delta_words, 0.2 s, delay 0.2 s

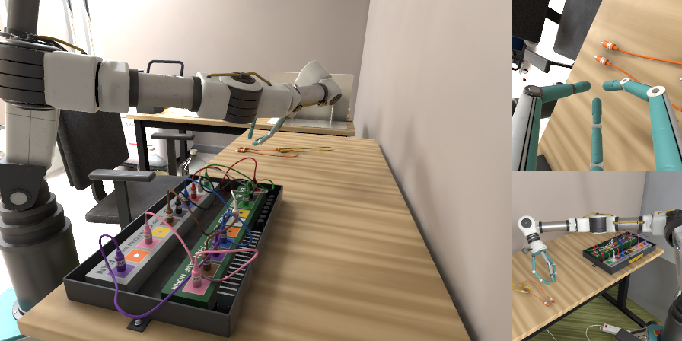R 2 280 1034, -63 76 18, 72 65 -23, 22, tips 0 -17 200, 15 8 199, -15 9 199. Base. Camera 346, 1 36 93, 100 -2 0

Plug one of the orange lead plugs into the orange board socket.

R right 3 down 3 away 21 tipaway 1 close 1t500500500i501501500m500499500 B500500500
